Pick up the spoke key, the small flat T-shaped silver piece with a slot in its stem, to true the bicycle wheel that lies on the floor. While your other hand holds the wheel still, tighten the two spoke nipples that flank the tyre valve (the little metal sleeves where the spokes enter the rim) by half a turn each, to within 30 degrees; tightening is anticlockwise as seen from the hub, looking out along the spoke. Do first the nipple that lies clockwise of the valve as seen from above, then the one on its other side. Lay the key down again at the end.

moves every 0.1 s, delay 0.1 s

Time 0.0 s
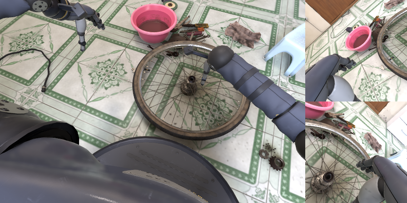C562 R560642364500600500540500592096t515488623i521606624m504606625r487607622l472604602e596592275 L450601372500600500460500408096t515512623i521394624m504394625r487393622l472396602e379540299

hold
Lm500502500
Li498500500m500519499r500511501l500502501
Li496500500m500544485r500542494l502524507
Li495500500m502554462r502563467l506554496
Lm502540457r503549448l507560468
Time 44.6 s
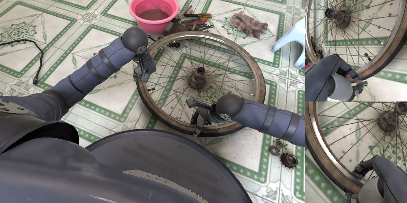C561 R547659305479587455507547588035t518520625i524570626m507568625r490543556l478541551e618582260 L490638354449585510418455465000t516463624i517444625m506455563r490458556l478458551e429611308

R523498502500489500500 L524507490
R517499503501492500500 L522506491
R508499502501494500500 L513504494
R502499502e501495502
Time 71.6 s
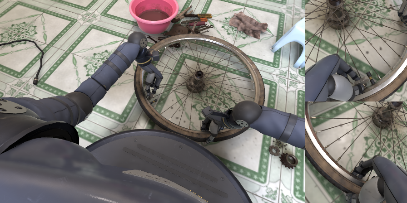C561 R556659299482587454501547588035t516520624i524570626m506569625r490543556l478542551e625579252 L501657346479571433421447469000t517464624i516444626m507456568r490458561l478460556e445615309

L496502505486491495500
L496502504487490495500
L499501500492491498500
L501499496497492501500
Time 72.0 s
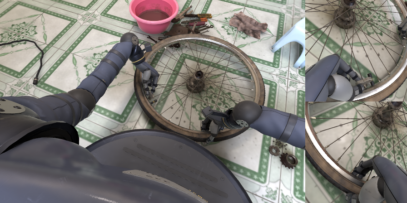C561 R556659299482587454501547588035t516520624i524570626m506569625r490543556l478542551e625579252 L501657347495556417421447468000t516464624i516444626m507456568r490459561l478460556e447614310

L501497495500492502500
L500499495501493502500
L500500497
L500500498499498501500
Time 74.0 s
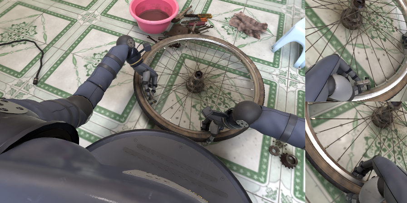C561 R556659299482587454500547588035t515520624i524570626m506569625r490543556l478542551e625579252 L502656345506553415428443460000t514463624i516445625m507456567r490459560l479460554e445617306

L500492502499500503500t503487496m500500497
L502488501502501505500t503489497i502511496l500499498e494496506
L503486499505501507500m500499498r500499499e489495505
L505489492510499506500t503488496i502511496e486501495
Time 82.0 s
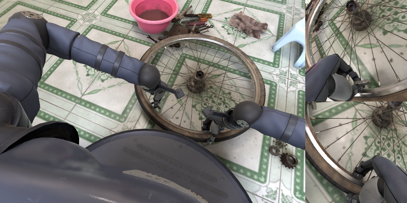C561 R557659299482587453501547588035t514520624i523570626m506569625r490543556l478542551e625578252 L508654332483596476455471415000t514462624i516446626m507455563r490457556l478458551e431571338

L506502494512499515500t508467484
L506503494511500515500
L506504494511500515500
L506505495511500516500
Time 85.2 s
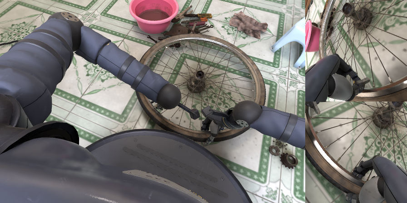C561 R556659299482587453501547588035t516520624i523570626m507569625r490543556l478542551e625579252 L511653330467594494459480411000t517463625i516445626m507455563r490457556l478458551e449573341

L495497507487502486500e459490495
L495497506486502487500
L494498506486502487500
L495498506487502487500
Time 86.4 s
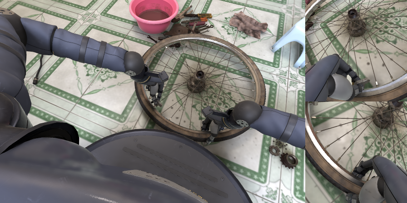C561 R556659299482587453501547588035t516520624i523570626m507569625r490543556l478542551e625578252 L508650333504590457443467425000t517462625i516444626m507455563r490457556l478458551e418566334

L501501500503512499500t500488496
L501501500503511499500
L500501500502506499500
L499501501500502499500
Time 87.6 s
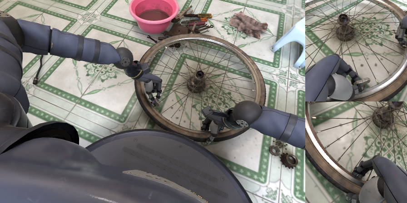C561 R556659299482587454501547588035t516520624i523570626m507569625r490543556l478542551e625579252 L506653336514579441423471444000t516462625i516445626m507455563r490457556l478458551e415567333

L496505504486501488500e497526489
L497505503487502488500e500525490
Rt504534489i499481494m498482492 L498504502492501492500
Rt503529492i499484496m498485494 L499503501
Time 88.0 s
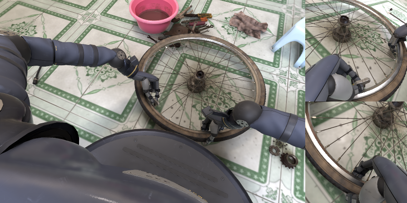C562 R556659299482587453501547588035t516520624i524570626m507569625r490543556l478542551e625578252 L506654337525563427417475450000t516462625i516445626m507455563r490457556l478458551e414577328

Rt503533490i498482495m498483493 L500502501
Rt503527493i498485496m499486494 L500502500
hold
Rt503531491i498483495m500485494 L501500499
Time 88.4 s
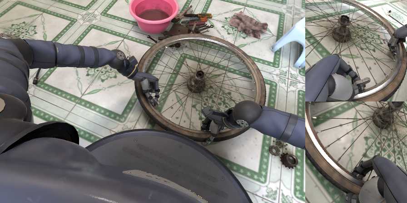C561 R556659299482587454501547588035t516519624i524570626m505569625r490543556l478542551e625578252 L505655337526562426417475450000t516462625i516445626m507455563r490457556l478458551e414579328

Rt503535489i498481494m500483493 L501500499499500501500
Rt503533490i498482495 L501499499
Rt502527493i499485496m499486495 L501499498501500502500
L502498498503500503500
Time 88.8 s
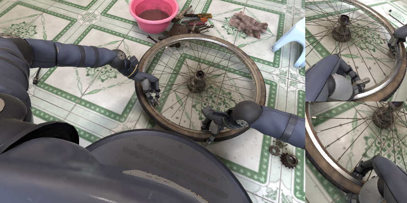C561 R556659299482587454501547588035t516519624i524570626m506569625r490543556l478542551e625578252 L506655337525563426417474450000t516462625i516445626m507455563r490457556l478458551e414578328

L501498498503500503500
hold
hold
hold
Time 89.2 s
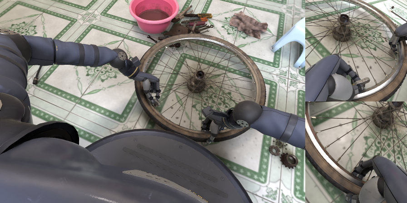C561 R556659299482587454501547588035t516519624i525570626m506569625r490543556l478542551e625578252 L506655336523566428418473449000t516462625i516444626m507455563r490457556l478458551e414576329

L501500500498498503500t501480492i504521491m500500501l501501500
L501500500496496506500t502470485i506531483
L501500500496496507500t503468483i507533481
L501500499497496507500t504468484i507533481
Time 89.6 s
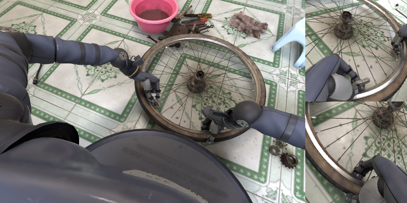C561 R556659299482587454501547588035t516519624i525570626m506569625r490543556l478542551e625578252 L506655336522564426422466447000t515461624i516445626m507455563r490457556l478459551e415575330

L502499498498495507500m500500499
Rt503530492i498484496m500486494 L503498496501494508500l500499500
Rt503534490i498483495m500484493 L504497495507496510500
Rt504537488i497481494m499482492 L505496494511498511500e512471514
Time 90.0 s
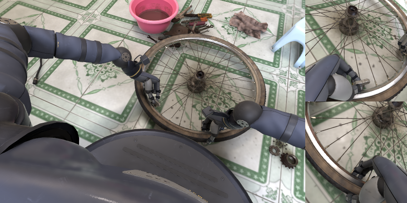C562 R557659299482587453501548588035t515519624i524569626m506569625r490543556l478542551e625578252 L507655336519569430432457440000t513461624i516445625m507455563r490457556l478458551e417569333

Rt505539487i497480494 L505496493513499511500
L505497493514499511500
L505497493514499511500
L506497494514499511500
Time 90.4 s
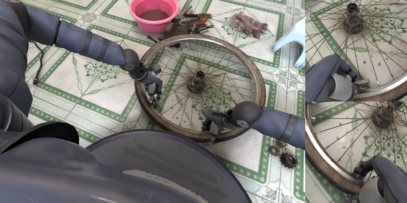C561 R557660298482587453501548588035t514519625i523569626m505568625r490543556l478542551e625579252 L507654334507584445441459430000t513461624i516445625m507455563r490457556l478458551e423558338

L506499494514499511500
L506499494515499511500e521501507
L506499494515499512500
L506500494514499512500t508468484
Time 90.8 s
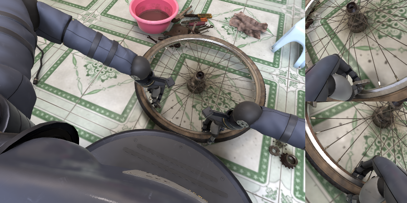C561 R557660298482587453501548588035t514519625i523569626m505568625r490543556l478542551e625579252 L508654333494592462448465422000t513461624i516445625m507455563r490457556l478458551e429558340

L506501494514499511500
L506502494514499511500
L506502494513500512500
L507503494512500514500
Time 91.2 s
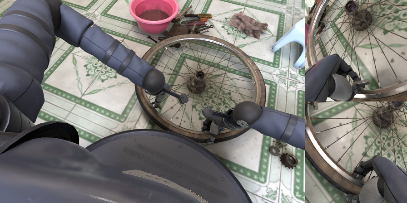C561 R557660298482587453501548588035t514519625i523569626m505568625r490543556l478542551e625579252 L509654332478596482456474414000t513461624i516445625m507455563r490457556l478458551e441560343

L507504495512499515500e547505502
L506504495512500515500
L506504495512500515500
L506505495511500515500
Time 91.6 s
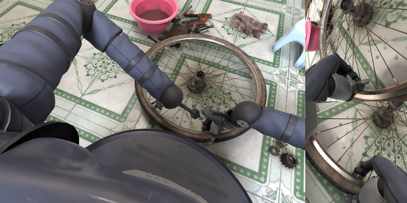C561 R557659299482587453501548588035t514519625i523569626m505568625r490543556l478542551e625578252 L511655331455589501463482409000t514462624i516446625m507455563r490457556l478458551e463564343

L506505495511501515500
L506505496511501514500e529522488
L505505496510501511500e522522488
L504505497509500507500
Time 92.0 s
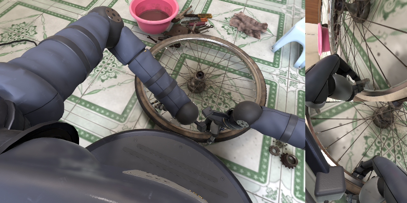C561 R556659299482587453501548588035t515519625i523569626m505568625r490543556l478542551e625579252 L511656330440579513465489407000t514462624i516446625m507455563r490457556l478458551e474569340

L503504498
L502503498501501501500
L502502499
hold
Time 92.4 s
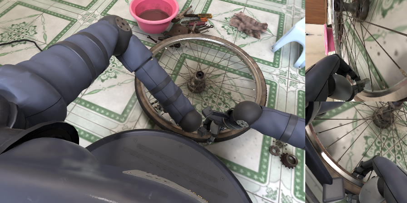C561 R557659299482587453501547588035t515519625i523569626m505568625r490543556l478542551e625578252 L512656330436575519465494406000t514462624i516446625m507455563r490457556l478458551e479573337

hold
hold
hold
Lt508467483i507531482
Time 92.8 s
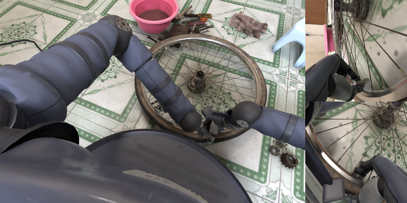C561 R556659299482587453501547588035t515519625i523569626m505568625r490543556l478542551e625579252 L512656330436575519465494407000t515462624i516446625m507455563r490457556l478458551e479573337

hold
L501500500497501497500t506472487i505526487m500499500
L500498501494501492500t505476490i504522490
L499496502492501489500t505479492i503519492
L498496502491502488500t505482493i503518493
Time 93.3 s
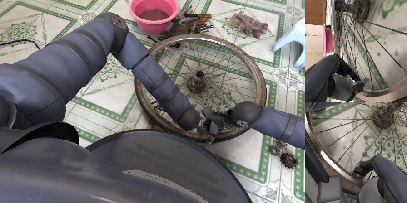C561 R556659299482587453501547588035t515519625i523569626m505568625r490543556l478542551e625578252 L511656330441579516464492407000t515462624i516445625m507455563r490457556l478458551e476571338

L498496502491502490500t504483494i501517493
L498497502492501492500t504484494
L500497501494500495500t504486495i499515494
L502497498496500497500
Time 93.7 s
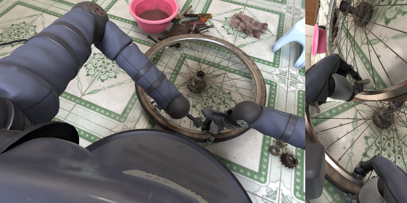C561 R556659299482587453501548588035t515519625i523569626m505568625r490543556l478542551e625579252 L511654331453588507460486409000t516462624i520445626m507455563r490457556l478458551e464567342

Rt504535489i499482494m501485494 L502497497497500498500i500514494
Rt503528493i499485496m501488496 L502497497498500497500t504487495i502513495
L500497499495501494500t504487496e485493503
Rt502532491i498483495m499486494 L497497503490502490500
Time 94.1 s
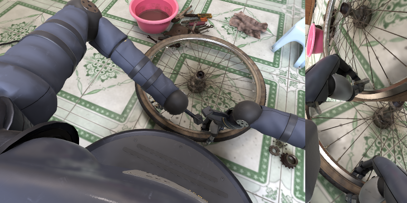C561 R556659299482587453501548588035t516519625i524569626m506569625r490543556l478542551e625578252 L512653330457590503460484410000t517463624i516445626m507455563r490457556l478458551e461566342

Rt503536489i498481494m499484493 L495496506487502487500t502487496i502512496
Rt503539486i497480493m499482492 L495496507486502487500
L495497506486502487500
Rt503539487 L495498506486502487500e463491495
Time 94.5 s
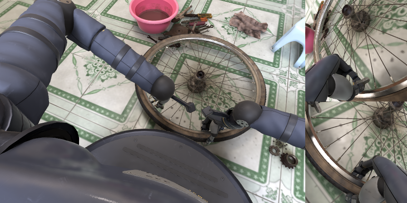C561 R556659299482587454501547588035t516519625i524569626m506569625r490543556l478542551e625578252 L511652331473595487454475415000t518462625i516444626m507455563r490457556l478458551e445562343

Rt503534489i498481494m499484493 L494499506486502487500
Rt502528493i499485496m500487495 L495498506486502487500
L495498506486502487500
L495498506487502487500t500488496i502513495
